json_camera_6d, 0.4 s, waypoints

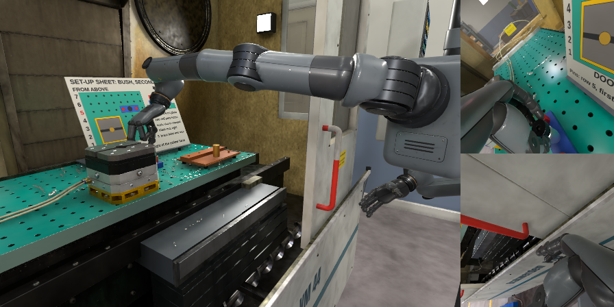R 499 157 893, -57 28 -78, -65 43 63, 96, tips 17 -13 122, 29 106 123, 6 107 125, -18 107 121. L -272 -22 848, 1 97 24, 65 -19 74, 26, tips 18 -25 123, 25 -68 125, 6 -67 124, -14 -42 57. Base. Camera 1216, -1 -97 -25
{"right": {"position": [0.499, 0.157, 0.893], "rotation": [-0.507, -0.860, 0.057, -0.651, 0.425, 0.629], "gripper": 0.096, "thumb": [0.017, -0.013, 0.122], "index": [0.029, 0.106, 0.123], "middle": [0.006, 0.107, 0.125], "ring": [-0.018, 0.107, 0.121]}, "left": {"position": [-0.272, -0.022, 0.848], "rotation": [-0.764, -0.147, 0.628, 0.645, -0.192, 0.739], "gripper": 0.026, "thumb": [0.018, -0.025, 0.123], "index": [0.025, -0.068, 0.125], "middle": [0.006, -0.067, 0.124], "ring": [-0.014, -0.042, 0.057]}, "base": [0.000, 0.000, 0.000]}

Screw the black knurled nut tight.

{"right": {"position": [0.499, 0.157, 0.893], "rotation": [-0.506, -0.861, 0.055, -0.651, 0.423, 0.630], "gripper": 0.096, "thumb": [0.017, -0.013, 0.122], "index": [0.029, 0.106, 0.124], "middle": [0.006, 0.107, 0.125], "ring": [-0.018, 0.107, 0.121]}, "left": {"position": [-0.272, -0.022, 0.849], "rotation": [-0.760, -0.150, 0.632, 0.650, -0.193, 0.735], "gripper": 0.019, "thumb": [0.017, -0.031, 0.122], "index": [0.025, -0.063, 0.124], "middle": [0.006, -0.065, 0.125], "ring": [-0.013, -0.040, 0.065]}, "base": [0.000, 0.000, 0.000]}
